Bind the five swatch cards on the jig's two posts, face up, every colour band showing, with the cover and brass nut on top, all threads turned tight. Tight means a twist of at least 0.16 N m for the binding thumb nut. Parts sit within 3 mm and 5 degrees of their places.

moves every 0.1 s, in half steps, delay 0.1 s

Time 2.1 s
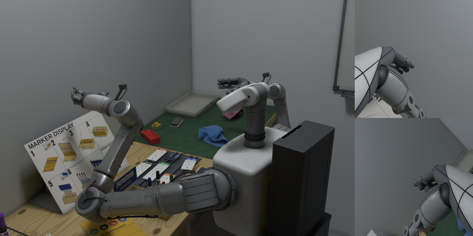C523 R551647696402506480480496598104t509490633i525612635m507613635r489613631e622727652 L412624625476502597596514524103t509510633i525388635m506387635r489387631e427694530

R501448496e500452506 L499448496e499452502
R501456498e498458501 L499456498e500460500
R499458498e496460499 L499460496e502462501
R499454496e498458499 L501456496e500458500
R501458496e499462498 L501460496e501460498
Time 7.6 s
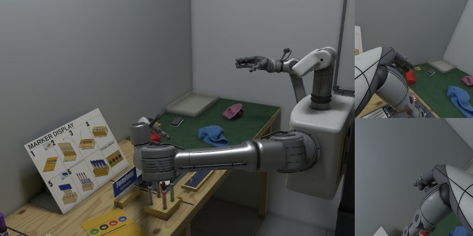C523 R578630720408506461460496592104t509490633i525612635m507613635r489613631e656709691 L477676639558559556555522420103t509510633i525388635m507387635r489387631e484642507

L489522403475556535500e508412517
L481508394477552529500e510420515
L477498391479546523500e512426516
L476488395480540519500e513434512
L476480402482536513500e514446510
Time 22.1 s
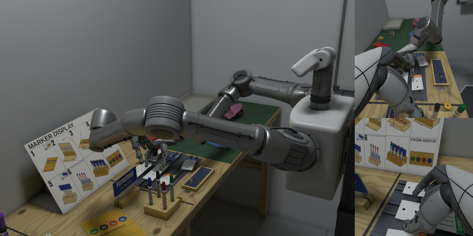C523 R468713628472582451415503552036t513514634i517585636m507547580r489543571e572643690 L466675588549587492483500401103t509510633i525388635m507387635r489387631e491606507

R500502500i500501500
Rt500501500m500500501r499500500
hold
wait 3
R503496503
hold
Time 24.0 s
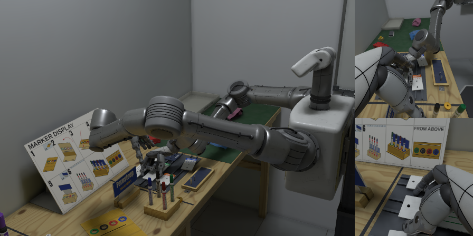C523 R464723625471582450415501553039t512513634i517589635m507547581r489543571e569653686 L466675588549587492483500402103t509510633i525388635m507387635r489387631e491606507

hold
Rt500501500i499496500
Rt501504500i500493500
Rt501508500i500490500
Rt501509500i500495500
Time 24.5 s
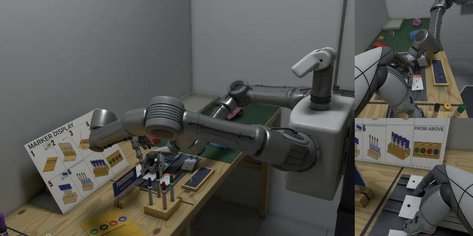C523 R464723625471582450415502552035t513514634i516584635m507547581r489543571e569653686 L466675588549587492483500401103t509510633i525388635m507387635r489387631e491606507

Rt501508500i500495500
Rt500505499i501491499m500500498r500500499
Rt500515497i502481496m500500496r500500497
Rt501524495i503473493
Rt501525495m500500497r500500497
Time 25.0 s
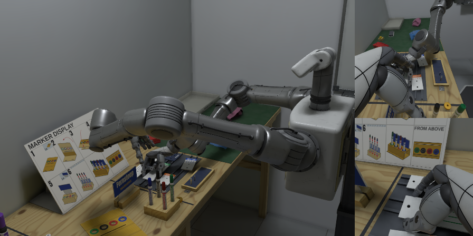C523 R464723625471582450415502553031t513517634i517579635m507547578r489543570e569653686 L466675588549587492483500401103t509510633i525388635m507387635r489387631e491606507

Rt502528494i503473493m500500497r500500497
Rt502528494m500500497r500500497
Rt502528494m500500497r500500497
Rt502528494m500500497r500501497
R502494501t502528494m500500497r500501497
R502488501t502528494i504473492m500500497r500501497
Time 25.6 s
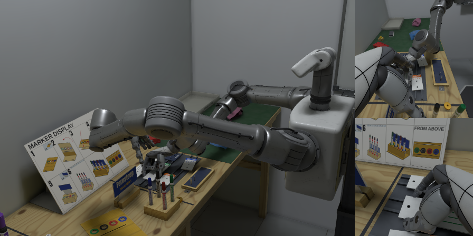C523 R464723625471582451415501553030t513517634i516579635m507547573r489543565e569653686 L466675588549587492483500401103t509510633i525388635m507387635r489387631e491606507

R506476500t502528494m500500497
R515464498t502528494m500501497r500501498
R533456495t501528494
R553454488t502528494m500501499r500502499e521464523
R573458486502500499500t502528494e524466526
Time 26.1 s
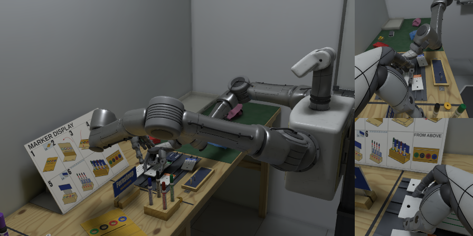C523 R467716624471582451415501553030t513517634i517579635m507548568r489545561e571649688 L466675588549587492483500402103t509510633i525388635m507387635r489387631e491606507

R587466481t502528494e529472529
R595474480501500498500t502528494e533480530
R600486477501500498500t502528494e531490528
R598494476503500497500t502528494e525498522
R598502478t502528494e525506520
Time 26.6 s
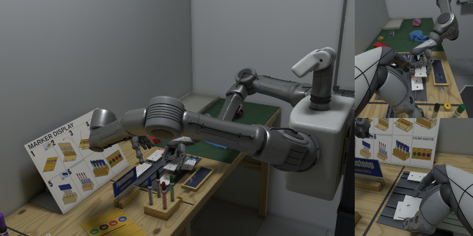C523 R490708619470583452416501554031t513517634i517579635m507548568r489547560e580642696 L466675588549587492483500401103t509510633i525388635m507387635r489387631e491606507

R589506482501500498500t502528494e522510517
R571510483501500498500t502528494
R549508489t502528494
R527508493t502528494
R511506497501500498500t502528494
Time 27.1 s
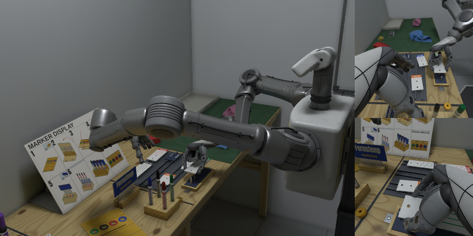C523 R510709614471584453416501554031t513517634i517579635m507548568r489547560e585645700 L466675588549587492483500401103t509510633i525388635m507387635r489387631e491606508

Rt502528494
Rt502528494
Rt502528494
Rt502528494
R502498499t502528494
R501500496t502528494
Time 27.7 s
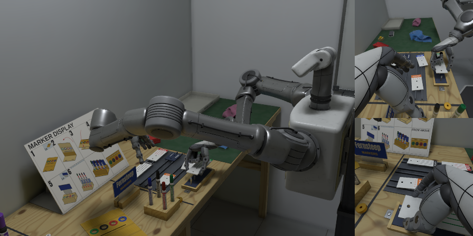C523 R511710614472584454416502554031t513517634i517579635m507548568r489547560e585646700 L466675588549587492483500402103t509510633i525388635m507387635r489387631e491606508

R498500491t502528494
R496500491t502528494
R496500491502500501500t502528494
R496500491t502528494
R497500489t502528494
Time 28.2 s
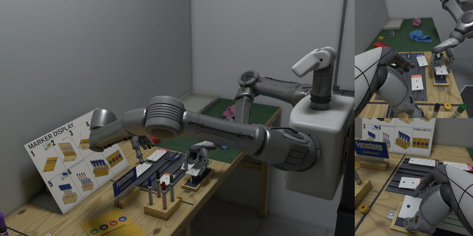C523 R510711612472584454416501554031t513517634i517579635m507548568r489547560e583646698 L466675588549587492483500401103t509510633i525388635m507387635r489387631e491606508

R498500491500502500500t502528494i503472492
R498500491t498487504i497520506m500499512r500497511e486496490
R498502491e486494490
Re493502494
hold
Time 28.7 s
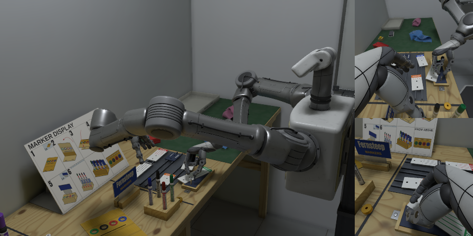C523 R509712609472584455416501555011t515531633i517570634m507547577r489544569e580646696 L466675588549587492483500402103t509510633i525388635m507387635r489387631e491606508

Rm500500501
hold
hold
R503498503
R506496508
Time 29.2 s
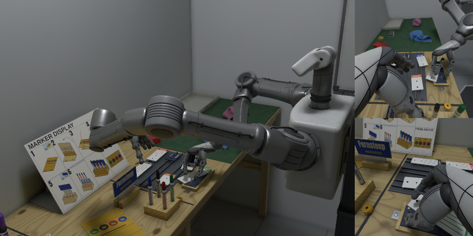C523 R509712609472584455416501555020t514526634i517576635m507547580r489544571e580647696 L466675588549587492483500401103t509510633i525388635m507387635r489387631e491606508

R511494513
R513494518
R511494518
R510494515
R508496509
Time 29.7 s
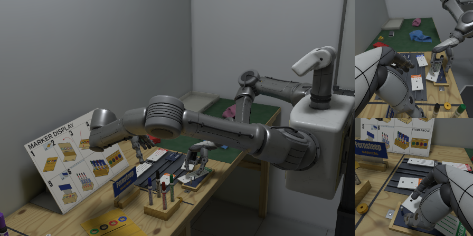C523 R511711613472584455416501555020t514526634i517576635m507547580r489544571e584646698 L466675588549587492483500401103t509510633i525388635m507387635r489387631e491606508

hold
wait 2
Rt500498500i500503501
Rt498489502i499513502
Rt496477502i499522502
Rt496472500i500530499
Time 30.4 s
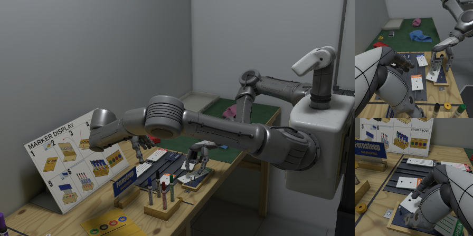C523 R511710614472584454416501555025t514523635i516580636m507547580r489544571e585646699 L466675588549587492483500401103t509510633i525388635m507387635r489387631e491606508

Rt497477497i501521498
Rt498485497i501513497
hold
Ri500503499
Rt500501500i500501500
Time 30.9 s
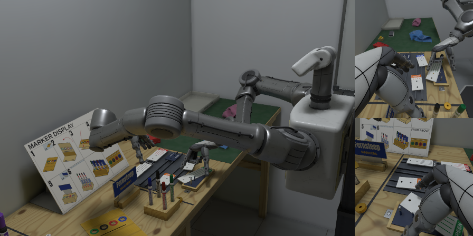C523 R511710614472584455416501555072t509490633i517609635m507547580r489544571e585646699 L466675588549587492483500401103t509510633i525388635m507387635r489387631e491606508

R503498503502502499500t501504501i500497500
R503498505507504496500t501507501i500493501
R504500507512508493500t502510500i500491500e475472485
R507500512516514488500t502511500i500490500
R508500515521516485500t502510500i500490498
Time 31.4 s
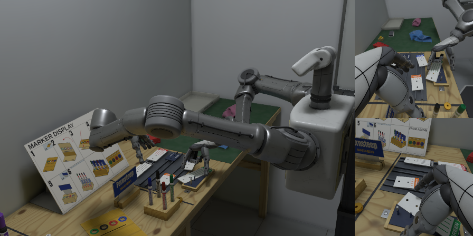C523 R512711615473587460418501557062t510497634i517603636m507547580r489544571e582643698 L466675588549587492483500401103t509510633i525388635m507387635r489387631e491606508

R508500517523518484500t502510496i500490494
R508500517523518484500t502510493i499495496
R508500517522518481500t501504496i500496495
R508500517522520481500t501503496i500497497
R505500518522520481500t500504500i500494499m500500499r500500499e464466460
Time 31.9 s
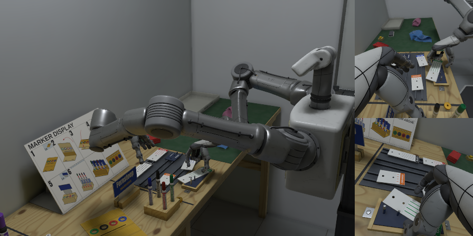C523 R513712621482596481429500570039t513513628i516590631m507547580r489544571e573634690 L466675588549587492483500402103t509510633i525388635m507387635r489387631e491606508

R505500518520518481500t500500499i500500499m499500500r501500500e467468457
R506500516518516480500t500499500i500501500m499500500
R507500512515514484500t500499499i500502499m500500501r500500501
R506498508511510491500
R503498505506504495500
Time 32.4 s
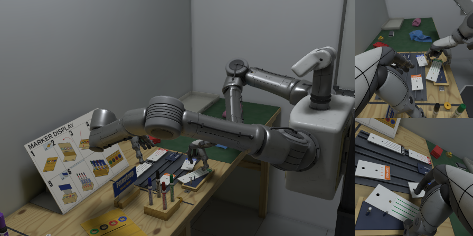C523 R515712626497600499441499580038t513513627i516587628m506547580r490544571e565627680 L466675588549587492483500402103t509510633i525388635m507387635r489387631e491606508

hold
hold
R501506498
R497514495
R492522493
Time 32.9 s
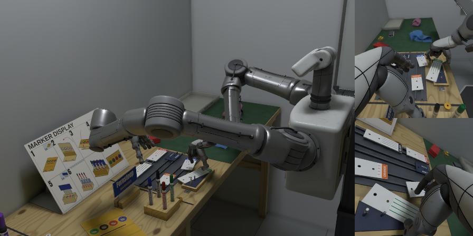C523 R515713626499600501442498581037t513514627i516587628m507547581r489544572e564627679 L466675588549587492483500402103t509510633i525388635m507387635r489387631e491606508

R488526492
R492524493500500500500
R497520495
R501514498
R502510501
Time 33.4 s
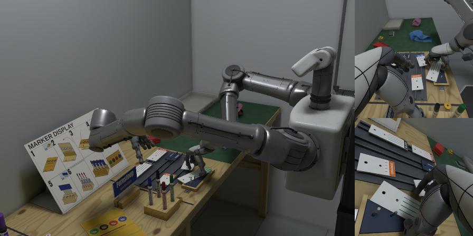C523 R512720624499600502442498581037t513514627i516587628m507547581r489544572e561633676 L466675588549587492483500401103t509510633i525388635m507387635r489387631e491606508

hold
hold
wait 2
R504500501
R504504501
R502504501
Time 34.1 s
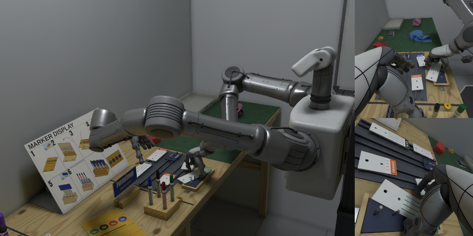C523 R512721624499600501442498581037t513514627i516587628m507547581r489544572e561633676 L466675588549587492483500401103t509510633i525388635m507387635r489387631e491606508

R502504501
R502498501
hold
hold
hold
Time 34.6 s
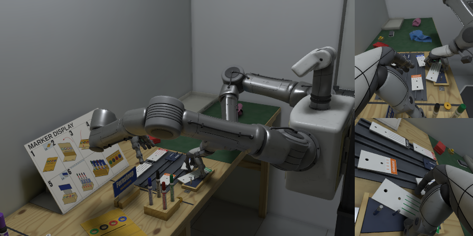C523 R512722624499600501442498581037t513514627i516587628m507547581r489544572e561634676 L466675588549587492483500401103t509510633i525388635m507387635r489387631e491606508

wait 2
Rt501502498i500498498
Rt500503499i500498500m500500499
Rt500505500i500495500m500500498r500500498
Rt500509500i501490499m500500496r500500497
Rt500501498i500499497m500500501r500499500
Rt499500500i500501500m500500501r500500501
R502500501t499500499i500500499m500500499r500500499
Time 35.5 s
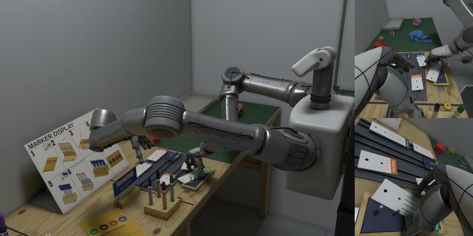C523 R512721624499600501442498581029t514520625i517582626m507547580r489543571e561634676 L466675588549587492483500401103t509510633i525388635m507387635r489387631e491606508

R502502501t500504499i501496499m500500496r500500497
R504504501t500498498i500502498m500500501r500500501
R504504501t500500499i500501500r500500502
R502504501t500502499i500499500m500500501r500501500
Rt500504499i500496499m500500497r500500497
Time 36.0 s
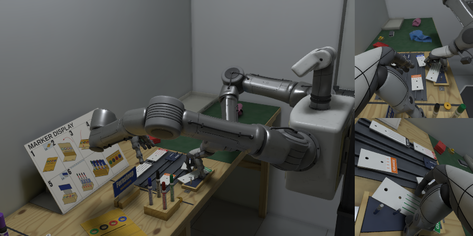C523 R513723625499600501442498581029t514519624i517582625m507547580r489543571e561635676 L466675588549587492483500401103t509510633i525388635m507387635r489387631e491606508

Rt500504499i500497499r500500497
R502502501t500503499m500500497r500501497
Rt500505498i500495498m500500498r500501498
Rm500500498
Rt500505499r500500499
R502502501t500506499i501495498m500500497r500501498
Rt500505499i500496499r500501497
R504504501t500504499i500497499m500501498
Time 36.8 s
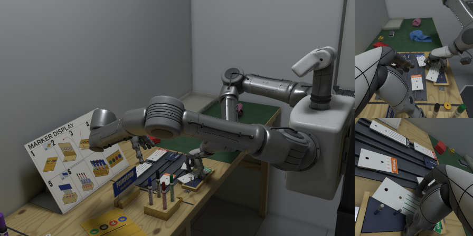C523 R512723625499600502442498581027t515521622i517580623m507547574r489545565e561635676 L466675588549587492483500401103t509510633i525388635m507387635r489387631e491606508

Rt500503500i500498500r500499500
Rm500500501
R502502501r500499502
Rr500500501
Rm500500501
Rt500503500
hold
R502498501r500500501
Rm500500501
R504496501
R504490499t500502500
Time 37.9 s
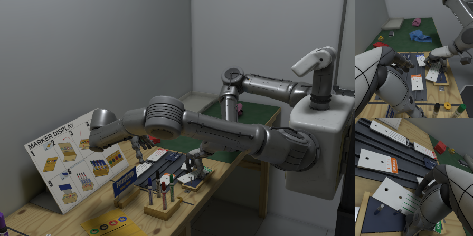C523 R512723625499600501442498581027t515521622i517581624m507547574r489544566e561635676 L466675588549587492483500402103t509510633i525388635m507387635r489387631e491606508

R502484499t500501500i500499500m500500501r500500501
R502482501
R504482501m500500502r500500502
R504478501
R502474501m500500502r500499502
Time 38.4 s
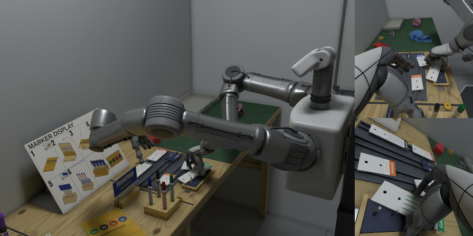C523 R513719624499600501442498581027t515521622i516581624m507547576r489544567e561633677 L466675588549587492483500401103t509510633i525388635m507387635r489387631e491606508

R502476501
R502482501
R502490501m500500501r500500501
hold
hold
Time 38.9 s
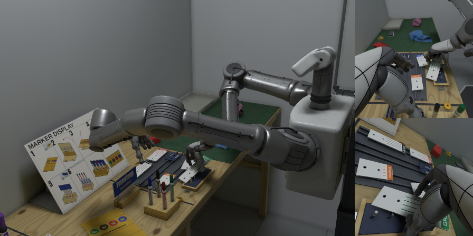C523 R512715624499600501442498581027t515521622i516581624m507547578r489544569e562630677 L466675588549587492483500401103t509510633i525388635m507387635r489387631e491606508

R504504501m500500501
R504510501
R502518501
R502522499e495514496
R502522499e495510496
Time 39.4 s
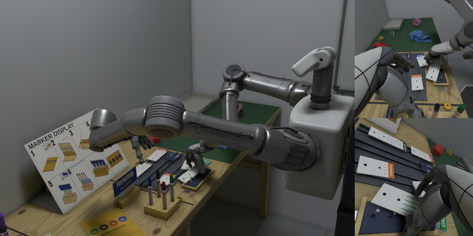C523 R512718624499600501442498581027t515521622i516581624m507547579r489544570e562631677 L466675588549587492483500401103t509510633i525388635m507387635r489387631e491606508

R502518501e497514497
R504516501
R504512501
R502506501
R502504501
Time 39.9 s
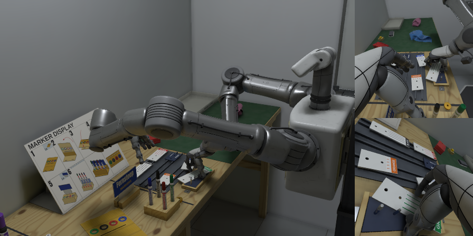C523 R513722624499600502442498581027t515521622i516581624m507547579r489544570e561635676 L466675588549587492483500402103t509510633i525388635m507387635r489387631e491606508

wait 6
R502502501t500502500i501498500
Rt500505499i501495499m500500499r500500499
Rt500507499i501493498m500500497r500500497
Rt500505499i501494498
Rt500506499m500500497r500500497
R504500501t500507499i501493498m500500497r500500497
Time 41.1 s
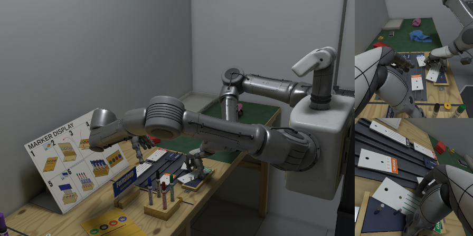C523 R512723624499600502442498581027t515521622i517581623m507547576r489544567e561635676 L466675588549587492483500401103t509510633i525388635m507387635r489387631e491606508

Rt500508499i501492498m500500497
Rt500509499i501491498m500500497r500501497
Rt500509499m500500497r500501497
R502498501t500509499m500500497
R502496501t500508499m500500497r500501498
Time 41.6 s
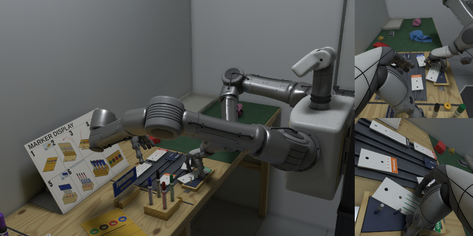C523 R513723625499600501442498581027t515521622i517581623m507547571r489545562e561635676 L466675588549587492483500401103t509510633i525388635m507387635r489387631e491606508

R502492501t500508498m500501497
R502486501t500509498r500501499
R502482499t500509498r500501499
R504476499t500509498
R504472501t500509498
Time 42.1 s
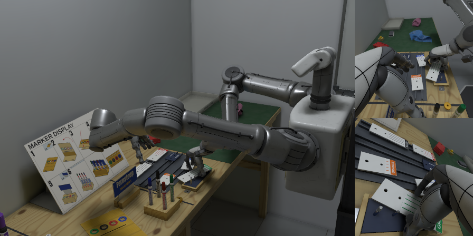C523 R512720624499600501442498581028t515521622i517581623m507548568r489546560e561634676 L466675588549587492483500401103t509510633i525388635m507387635r489387631e491606508

R501474502t500509498
R502478501t500509498
Rt500509498
Rt500509498
R502498501t500509498
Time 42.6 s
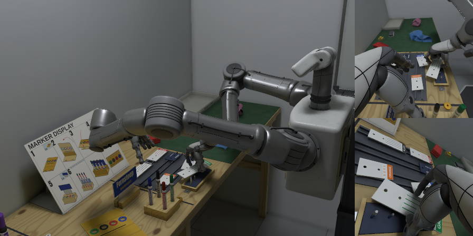C523 R513715624499600501442498581028t515521622i517581623m507548568r489546560e562630677 L466675588549587492483500401103t509510633i525388635m507387635r489387631e491606508

Rt500509498
Rt500509498
R496498501500498500500t500509498
R484498504500496500500t500509498
R470498504499492502500t500509498
R457498504499488502500t500509498e497498495
R452498507499486502500e497496495
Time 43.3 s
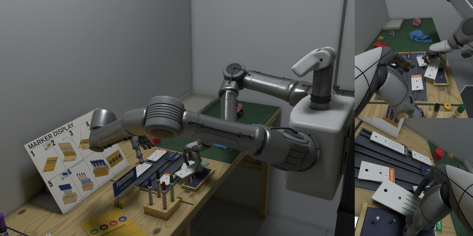C523 R509715625499600501439498579028t515521622i517581623m507548568r489546560e562630677 L466675588549587492483500401103t509510633i525388635m507387635r489387631e491606508

R450498506498486501500
R450498506497488503500
R448498508497488503500
R448498508499486502500
R448498508499486502500
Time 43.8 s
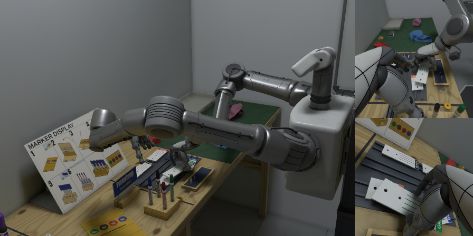C523 R494715626498600500430499572028t515521622i517581623m507548568r489546560e561630676 L466675588549587492483500401103t509510633i525388635m507387635r489387631e491606508

R450498506497486503500e494504492
R450498506497486503500
R448496506499486504500
R448498508499488504500
R450498508498488501500
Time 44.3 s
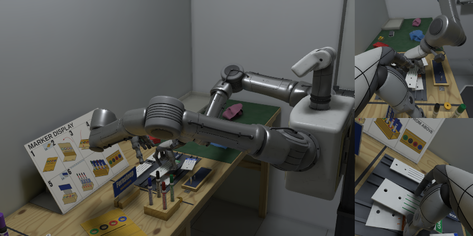C523 R480715628497600499421499562028t515521622i517581623m507548568r489546560e559631674 L466675588549587492483500401103t509510633i525388635m507387635r489387631e491606508

R455502506498488501500
R466508503499490502500
R480518503499494504500
R493524502e495518494
R499526502e495520494
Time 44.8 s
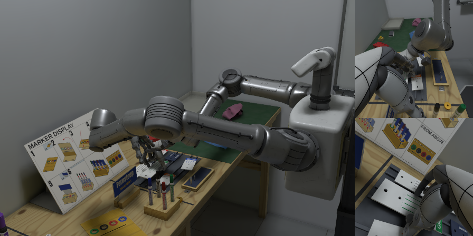C523 R468717629497600497416499554028t515521622i517581623m507548568r489546560e557635671 L466675588549587492483500402103t509510633i525388635m507387635r489387631e491606508

R502520501
R504516501500500500500
R502510501
R502504501
R504500501
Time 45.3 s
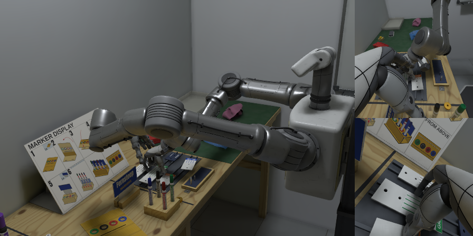C523 R468723629497600497416499554028t515521622i517581623m507548568r489546560e557639670 L466675588549587492483500401103t509510633i525388635m507387635r489387631e491606507

Rt501507499i501494499
Rt500502500i500498500
R502498501t500499500i500501500
hold
Rt500498500i500501500
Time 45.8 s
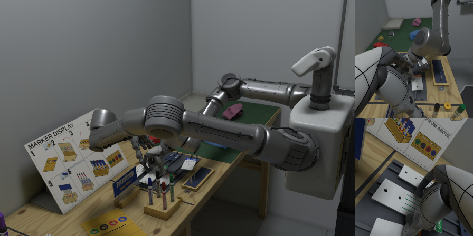C523 R468723629496600497416499554028t515521622i517581624m507548568r489546560e557639670 L466675588549587492483500401103t509510633i525388635m507387635r489387631e491606508

Rt499496502i499504502m500499504r500499504
Rt499494505i500506505m500499506r500499506
Rt499495504i500505504m500500506r500499506
Rm500500507r500499506
Rm500500506r500499505
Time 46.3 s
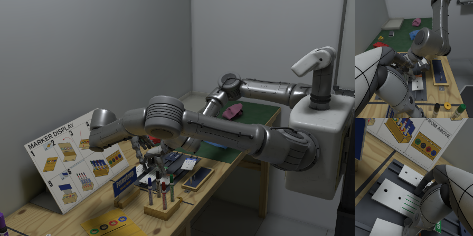C523 R468723629496600497416499554037t513515627i516587628m507548574r489545566e557639670 L466675588549587492483500401103t509510633i525388635m507387635r489387631e491606508

Rm500499505r500499504
R504492501r500499502
R504486501
R502476501
R502466501
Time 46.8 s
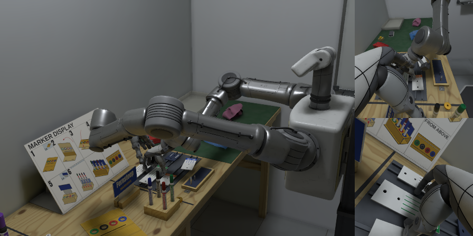C523 R468721629496600497416499554037t513514627i517587628m507547580r489543571e557639671 L466675588549587492483500401103t509510633i525388635m507387635r489387631e491606508

R502462501
R502464499e499476496
R504472499
R504480501
hold
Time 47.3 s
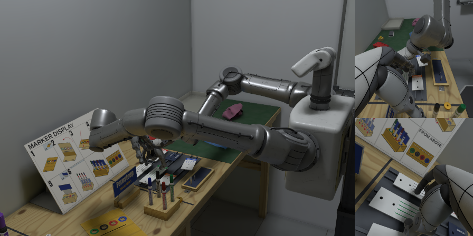C523 R468713629496600497416499554037t513514627i517587628m507547580r489543571e558632671 L466675588549587492483500402103t509510633i525388635m507387635r489387631e491606507

R502496501
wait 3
Rt499497502i499504503
Rt498491506i499512507
Rt497482507i500518507
Rt497480504i501515504
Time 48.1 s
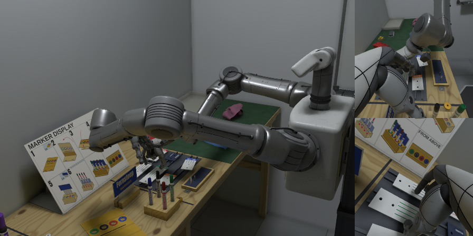C523 R468713629496600497416499554043t512511629i516593632m507547580r489543571e558632671 L466675588549587492483500401103t509510633i525388635m507387635r489387631e491606508

Ri501512499
hold
Rt500497499
hold
Rt501503500i500501500
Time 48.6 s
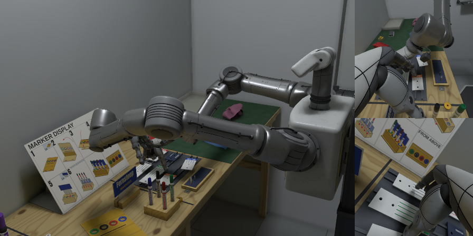C523 R468713629496600497416499554071t509491633i516609635m507547580r489543571e558632671 L466675588549587492483500401103t509510633i525388635m507387635r489387631e491606507

R502498499495500503500t501507501i500497500
R501498498490500505500t502510501i500493500
R499500496485500508500t502511501i500490500
R498502491478500512500t502511500i500490500
R496504486472500517500t502511500i500490500
